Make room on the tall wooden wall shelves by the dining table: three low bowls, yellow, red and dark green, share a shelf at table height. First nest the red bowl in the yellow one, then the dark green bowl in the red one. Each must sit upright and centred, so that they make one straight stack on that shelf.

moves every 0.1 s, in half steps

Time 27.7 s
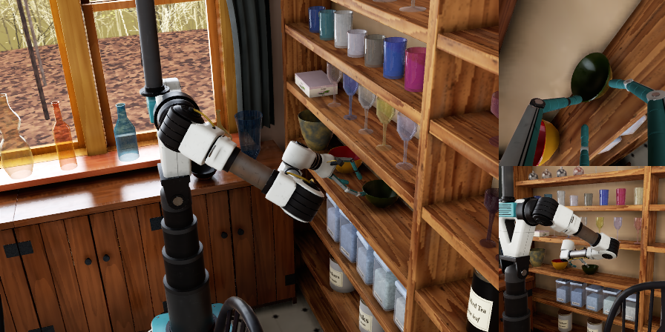C527 R582750711577554534450584478073t500494700i557530699m453534700e520702597

R525512454500504494500
R515506475
R506504489
hold
R500498500500500500500
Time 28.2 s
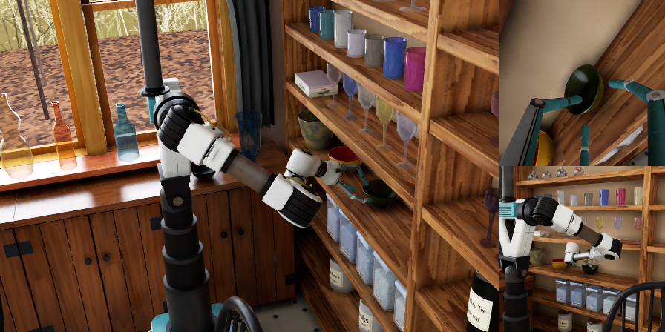C527 R585752704579552532452585479073t500494700i557530699m453534700e519702593

R499498501
hold
R504502504
R514512509501500499500
R526520516503498500500
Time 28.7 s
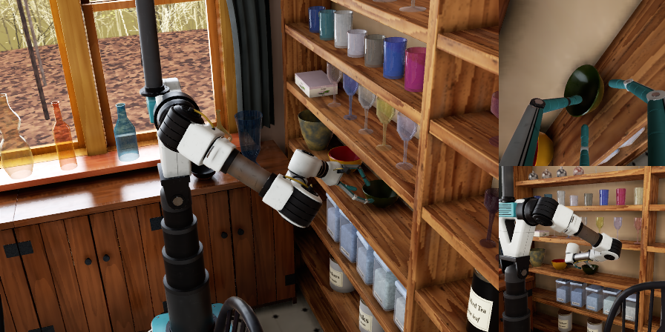C527 R587753705579552533452585479073t500494700i557530699m453534700e519702593

R538526520
R542522521
R538516520
R528508515
hold
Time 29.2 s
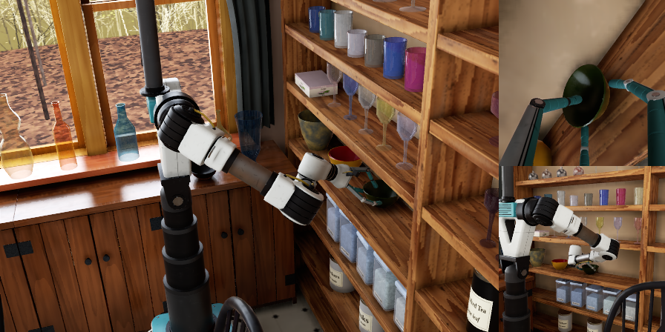C527 R595758709578552534452585480073t500494700i557530699m453534700e520703597

R505500506
hold
R499498501
hold
Rt500513495
Rt500514494
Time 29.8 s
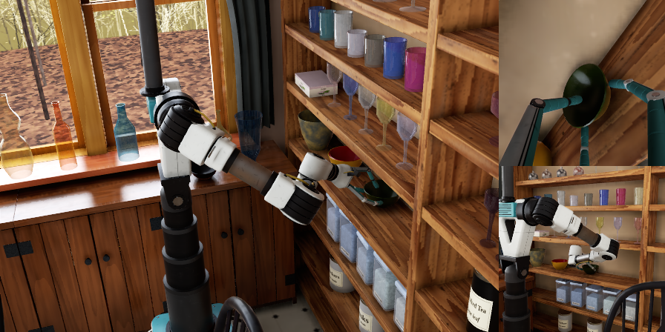C527 R595758709578552534452585480071t500497699i557530699m453534700e520703598

Rt500514494
Rt500513493
Rt500513493
Rt500513492
Rt500512492
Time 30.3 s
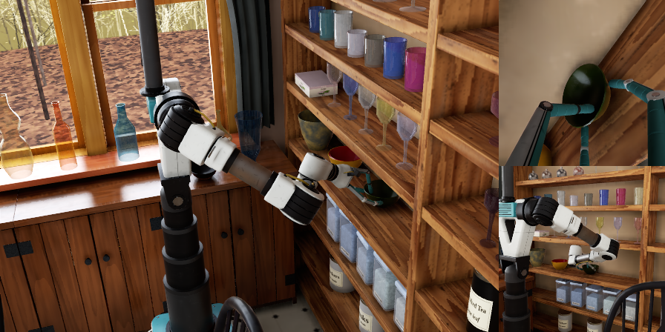C527 R595758709578552534452585480083t500521687i557530699m453534700e520703598

Rt500512492
Rt500512491
Rt500511491
Rt500511491
Rt500510491
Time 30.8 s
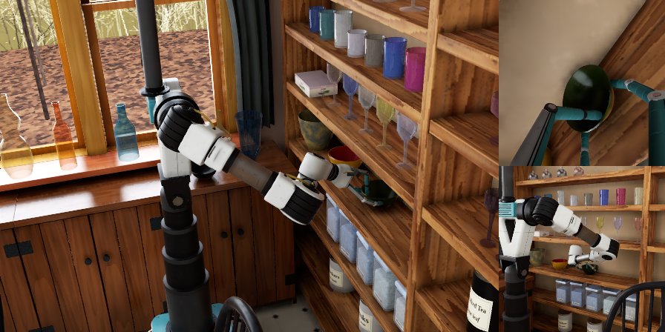C527 R595758709578552534452585480096t500535677i558532699m450537699e520703598

Rt500508492m504498501
Ri498498500
Rt500503495i498499500m506498501
R497490503
R497480503
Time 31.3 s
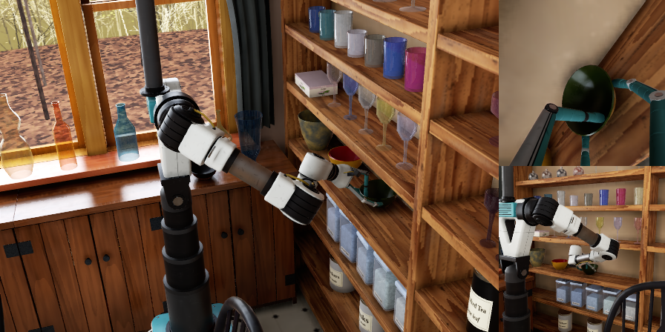C527 R595758709578552534452585480100t500537673i560534698m450539700e520703598

R496464501
R496446501500500497500e512474492
R487436504502500496500
R474430508502500493500
R461434512505500490500
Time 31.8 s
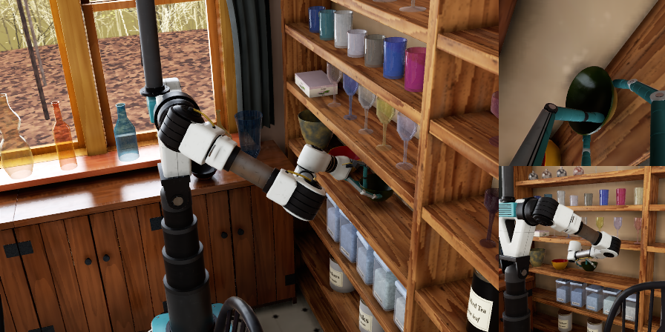C527 R594748709579551534453586480101t500537673i560535698m450541700e522699597

R453440514505500487500
R451454515505500487500
R456466514503500489500
R467478512503500492500
hold
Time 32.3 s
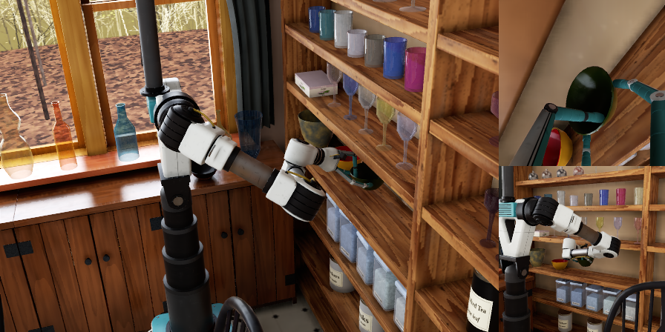C527 R585739712582544536460590482101t500537673i560535698m450541700e521700597

hold
R496496501
hold
hold
R485496517501498499500
R472496535500496497500
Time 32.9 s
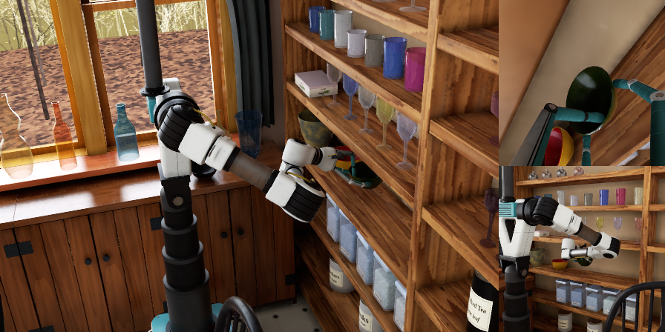C527 R584738713583543536461590483101t500537673i560535698m450541700e521701597

R456494561500494497500
R448492582502490496500
R443492603502490496500
R444492616503488494500e507516589
R448494626503488494500e505514602
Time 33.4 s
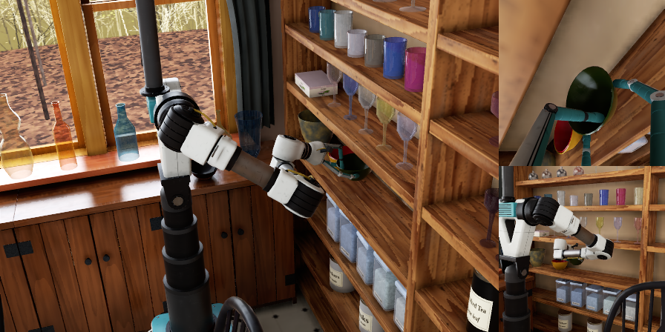C527 R575738730581541541464591482101t500537673i560535698m450541700e522705611

R459494629503490494500e502510608
R470496632503492494500
R483496634504494493500
R496498633504494493500
R507502628504496493500
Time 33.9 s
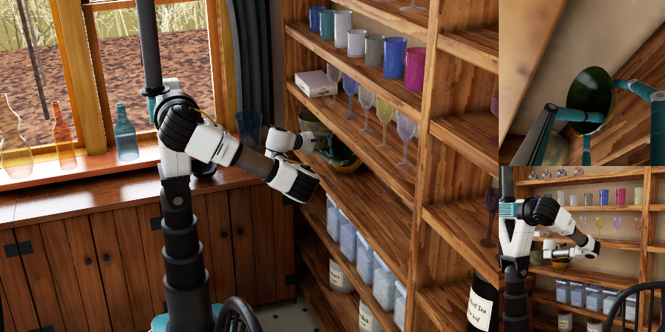C527 R570737758581536547469593482101t500537673i560535698m450541700e521707635

R516510614503498494500
R520522600
R520534577
R517540559499498501500
R514534539497498506500
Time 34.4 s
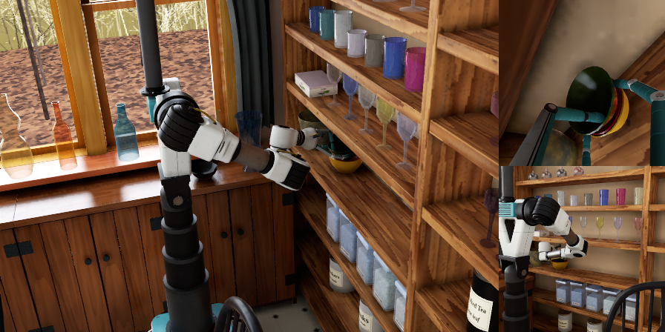C527 R574743778581534548471594483101t500537673i560535698m450541700e516707653

R511522526495498510500
R508512514495500510500
R505504509494500508500
hold
hold
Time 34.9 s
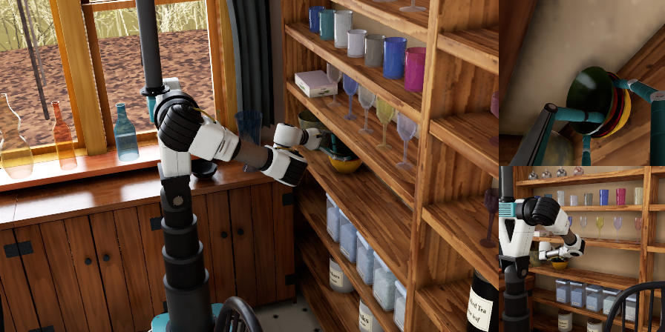C527 R576746781579541547465591479101t500537673i560535698m450541700e515706657

hold
hold
hold
hold
Rt500489509m506497501
Ri497497500m506498500
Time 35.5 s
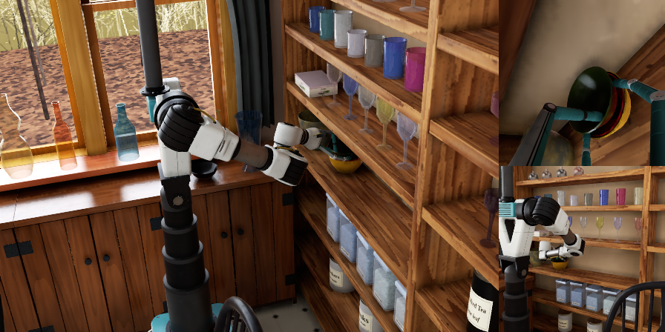C527 R576746781578541547465591479096t500531678i560534698m451539700e515706657

Rt500488508i497498500m506499500
Rt500488508m505501500
Rt500488507
Rt500487507i499498500
Rt500487507
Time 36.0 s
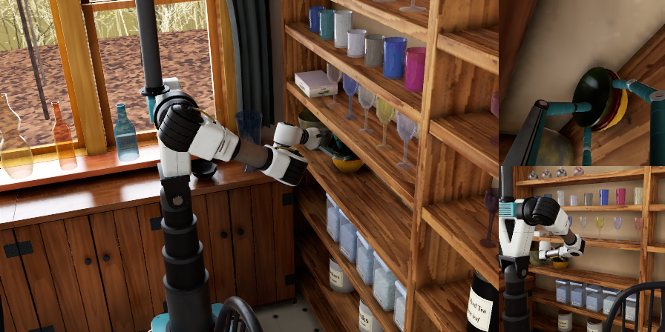C527 R576746781578541547465591479080t500511690i559534698m454540700e515706657

Rt500487506
Rt500488505i498499500m503500500
Rt500491504
Rt500494504
Rt500496503m504499500
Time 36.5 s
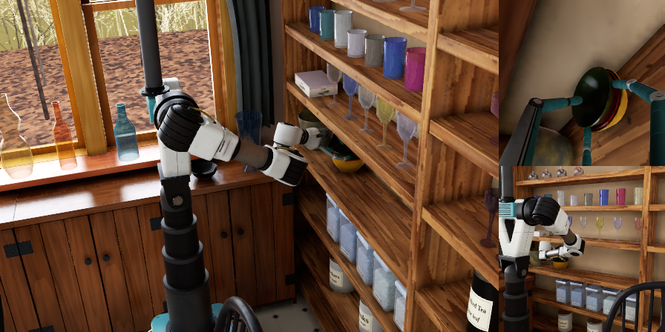C527 R576746781578541547465591479077t500493699i559534698m454540700e515706657

hold
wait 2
R487496495m503500500
R476494487
R460488478
R449484472
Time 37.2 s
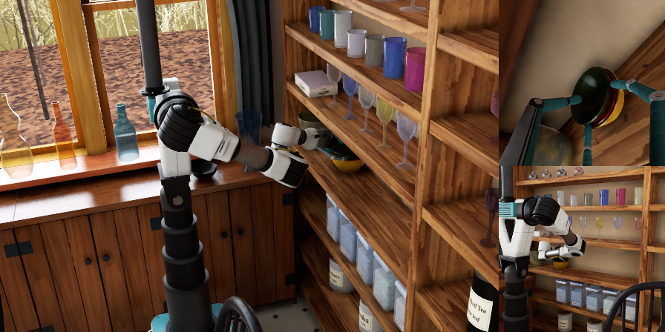C527 R573746779578541547465591479075t500493699i557533698m457540700e516707655

R436476464e510504466
R424470457499500501500
R412464451496500507500
R408464446491500511500
R415464451488500517500
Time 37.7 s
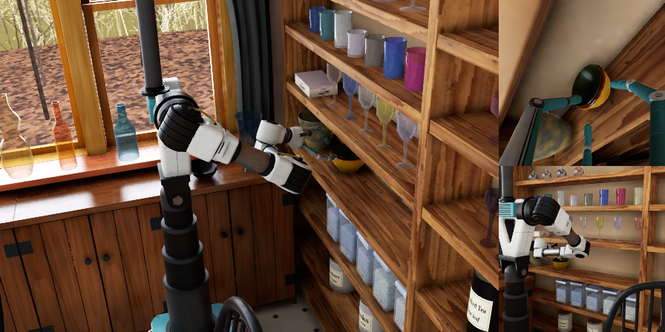C527 R556740769576545546461589477075t500493699i557533698m457540700e518708646

R426468460487500521500
R444474470487502521500
R462482480488500517500
R478490491
hold
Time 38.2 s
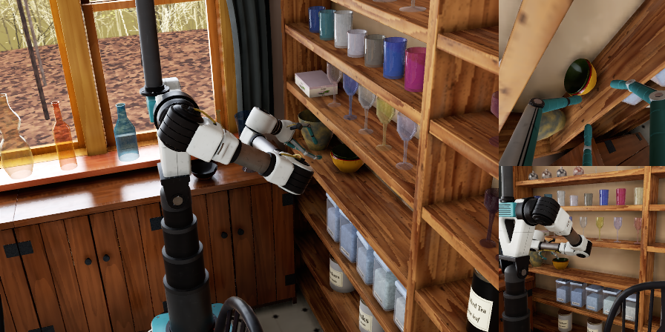C527 R547737763571557542451582470075t500493699i557533698m457540700e519707646

R494498500
hold
hold
hold
hold
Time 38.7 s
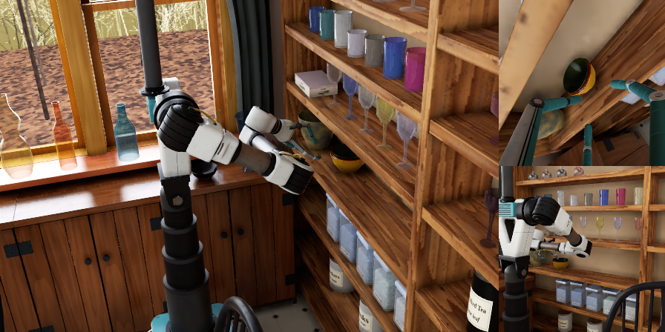C527 R546737763570557542451582470075t500493699i557533698m457540700e519707646

hold
hold
hold
hold
hold
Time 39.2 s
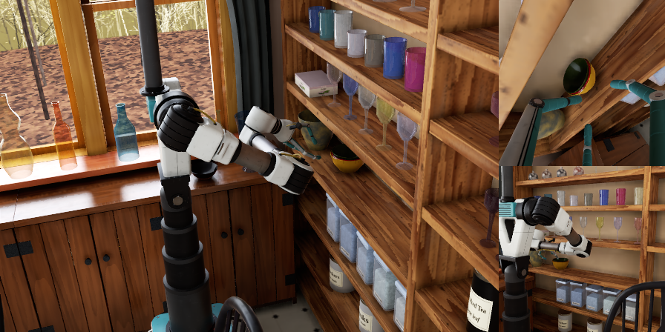C527 R546737763570557542451582470075t500493699i557533698m457540700e519707646

done
